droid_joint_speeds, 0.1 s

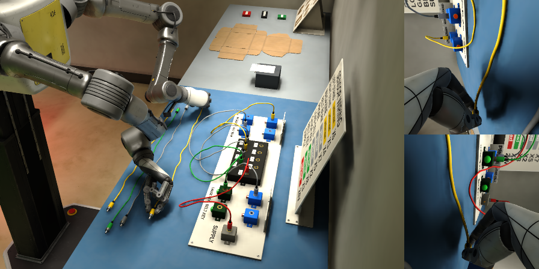R joints 82 29 -119 98 -141 100 -96, 551 -268 31, 1 -84 -54, 100 1 0, 0, tips 17 39 135, 17 63 136, 7 48 71, -11 45 62. L joints 56 52 -108 112 8 -105 77, 549 370 31, 1 84 -54, -100 1 0, 1, tips 16 -38 135, 17 -61 137, 7 -47 70, -11 -45 62. Torso joints 820. Base. Camera 908 -1108 926, -20 80 -57, 97 24 1

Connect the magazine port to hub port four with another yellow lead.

[0.24, 0.46, 0.25, 0.53, 0.06, -0.33, 0.19, 1.00, 0.000, 0.011, 0.000, 0.000, 0.000, 0.000, 0.000, 0.000, 0.000, 0.000, 0.011, 0.013, 0.08, 0.41, 0.35, 0.54, 0.18, 0.37, 0.07, 1.00, 0.000, 0.000, 0.000, -0.010, 0.001, -0.001, 0.000, 0.000, 0.000, 0.000, -0.011, 0.004, 0.011, 0.000, 0.000, 0.00]
